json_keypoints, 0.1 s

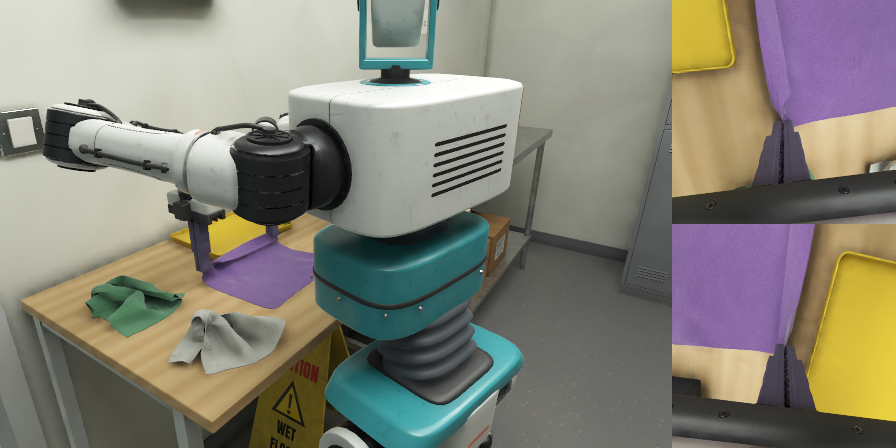R 549 -100 46, 0 0 -100, 98 21 0, 2. L 500 123 46, 0 0 -100, -98 -21 0, 2. Base. Camera -396 549 536, 68 -63 -38, -68 -73 -1
{"right": {"points": [548.9, -100.2, 165.6, 538.0, -102.3, 45.6, 559.9, -97.6, 45.6]}, "left": {"points": [500.5, 122.4, 165.8, 489.7, 120.5, 45.8, 511.2, 125.1, 45.8]}, "base": [0.0, 0.0, 0.000]}

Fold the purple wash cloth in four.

{"right": {"points": [546.9, -100.3, 170.6, 537.1, -102.4, 50.6, 556.8, -98.1, 50.6]}, "left": {"points": [498.6, 121.9, 170.8, 488.1, 120.2, 50.8, 508.8, 124.7, 50.8]}}
